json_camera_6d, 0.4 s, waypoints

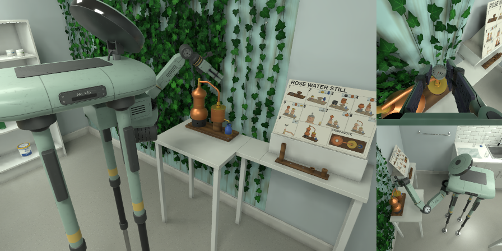R 172 -282 1382, 75 46 47, 29 41 -86, 31. Base. Camera 724, -2 -90 -44
{"arm": {"position": [0.172, -0.282, 1.382], "rotation": [0.596, -0.784, -0.176, 0.288, 0.413, -0.864], "gripper": 0.031}, "base": [0.000, 0.000, 0.000]}

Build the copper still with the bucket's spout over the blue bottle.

{"arm": {"position": [0.086, -0.344, 1.447], "rotation": [0.596, -0.784, -0.175, 0.291, 0.414, -0.862], "gripper": 0.024}, "base": [0.000, 0.000, 0.000]}
